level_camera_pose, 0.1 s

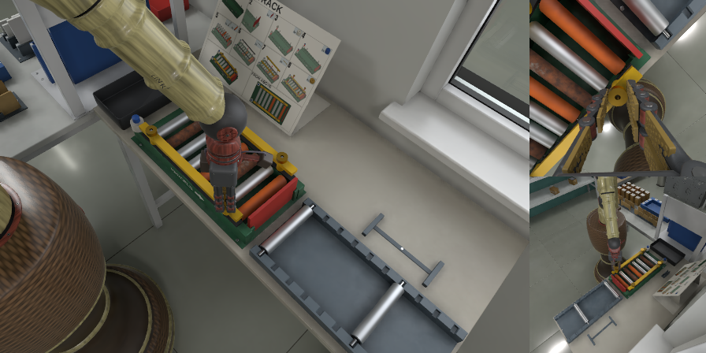R -45 777 444, -1 100 0, -1 0 -100, 27. Camera 1694, 5 84 55, 100 -6 0
R489694361499600500499500400027

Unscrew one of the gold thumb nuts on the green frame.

R489694361499600500498500400037
